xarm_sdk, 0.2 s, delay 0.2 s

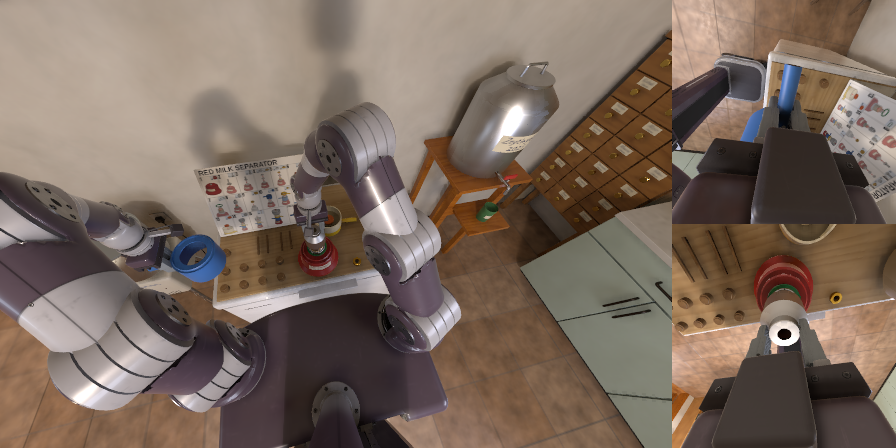R 403 -24 243, -1 0 -100, 0 -100 0, 42. L 351 390 288, 0 0 -100, 100 1 0, 18. Base. Camera 11 -12 888, 52 -12 -84, -22 -98 0
right.set_servo_cartesian([403.2, -23.9, 243.1, 179.8, 0.7, -0.1])
right.set_gripper_position(381)
left.set_servo_cartesian([351.1, 389.9, 288.3, 179.7, -0.1, 90.3])
left.set_gripper_position(163)
base.move(0.0, 0.0, 0.0)

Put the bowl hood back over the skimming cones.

right.set_servo_cartesian([402.6, -24.4, 219.8, 180.0, 0.4, -0.1])
right.set_gripper_position(290)
left.set_servo_cartesian([350.8, 389.7, 288.8, 179.7, 0.0, 90.3])
left.set_gripper_position(0)
base.move(0.0, -0.1, 0.0)
